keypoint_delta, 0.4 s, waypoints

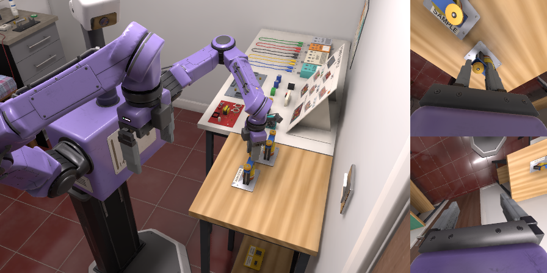R -108 450 499, 0 100 0, 52 0 86, 94. L 170 837 909, 0 100 0, 22 0 -97, 34. Base. Camera 941, 0 64 77, 100 0 0

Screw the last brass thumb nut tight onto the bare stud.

R500500500 L501500500537500535459499465 B500500500
